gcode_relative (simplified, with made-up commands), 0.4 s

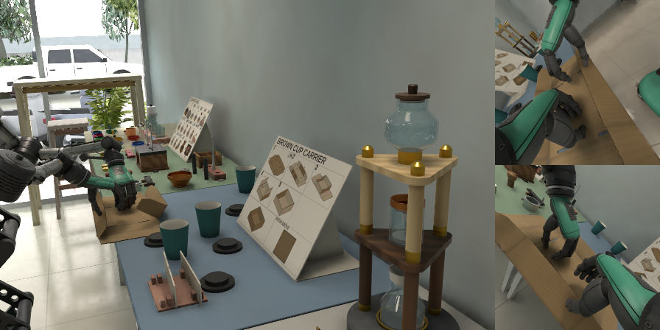R 423 -58 50, 15 6 -99, 93 32 16, 47, tips 14 15 125, 21 78 126, 4 78 125, -13 78 122, -27 80 109. L 467 53 16, 1 -1 -100, -10 99 -2, 23, tips 16 -30 123, 21 -68 125, 4 -69 125, -12 -71 121, -28 -72 109. Base. Camera 337 -1595 557, 34 91 -25, 93 -36 -4

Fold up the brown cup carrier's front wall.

T1 G91 G1 X-48.0 Y-18.7 Z-3.3 A-0.2 B0.3 C0.9 S36.6
T1 M100 (thumb) 1.0 -0.2 -0.2
T2 G91 G1 X0.0 Y0.0 Z0.0 A0.0 B0.0 C0.0 S30.0
T2 M100 (thumb) 0.1 1.1 0.4
